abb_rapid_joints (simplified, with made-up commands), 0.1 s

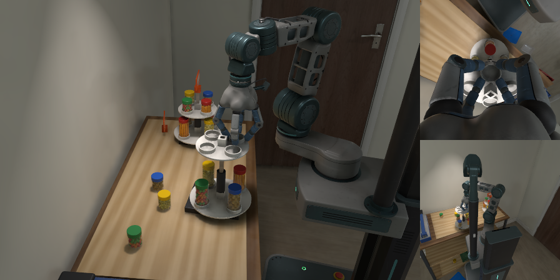R joints 22 -70 -18 119 -5 78 -41, 370 127 249, 0 2 -100, -7 100 2, 41, tips 0 -28 156, 31 0 157, 0 32 157, -29 0 156. Torso joints 579. Base. Camera 200 1084 806, 22 -83 -51, -96 -26 2
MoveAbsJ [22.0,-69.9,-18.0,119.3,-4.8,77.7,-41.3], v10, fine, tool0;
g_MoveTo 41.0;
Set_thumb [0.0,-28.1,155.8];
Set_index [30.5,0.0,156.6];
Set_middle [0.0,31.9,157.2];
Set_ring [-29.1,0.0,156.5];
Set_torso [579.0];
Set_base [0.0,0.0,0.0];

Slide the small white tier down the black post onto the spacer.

MoveAbsJ [22.0,-70.1,-18.0,120.3,-4.4,76.5,-41.6], v40, fine, tool0;
g_MoveTo 26.0;
Set_thumb [0.0,-11.6,148.3];
Set_index [0.0,0.0,141.1];
Set_middle [0.0,-3.0,138.2];
Set_ring [0.2,0.0,141.0];
Set_base [0.1,0.0,0.0];
